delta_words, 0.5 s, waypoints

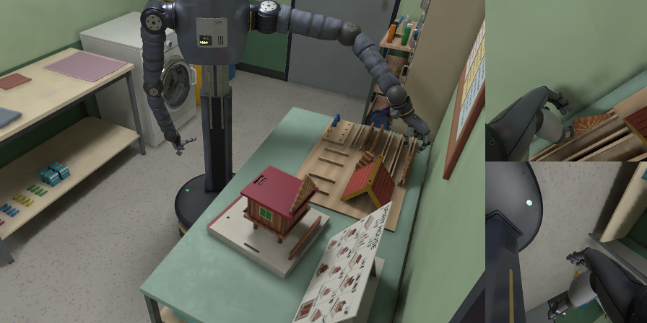R -298 1263 1755, 65 39 65, -66 71 24, 96, tips 15 -12 123, 21 106 124, 4 106 125, -13 107 122, -28 104 102. L 677 852 1175, 5 100 -3, -88 6 47, 27, tips 14 -26 125, 24 -68 126, 7 -67 126, -10 -40 66, -22 -39 60. Base. Camera 1821, 1 62 78, 100 -1 0

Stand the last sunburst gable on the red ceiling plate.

R right 0 L left 1 down 47 tipaway 0 open 1t500500500i500500500m500500500r500500500l500500500 B500500500
